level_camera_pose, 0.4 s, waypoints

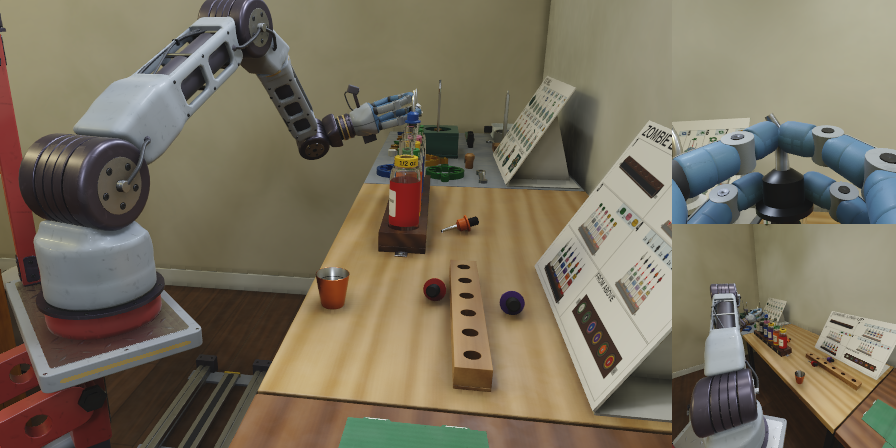R 178 161 1380, 95 -31 5, 6 3 -100, 0, tips 18 -9 143, 18 4 141, -18 17 146, -18 -18 146. Base. Camera 400, 0 31 95, 100 1 0
R545540595595469505506503400000t500500500i500500500m500500500r500500500 B500500500

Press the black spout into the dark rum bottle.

R545541595595469505506503400015t500489503i500514504m500500499r500501499
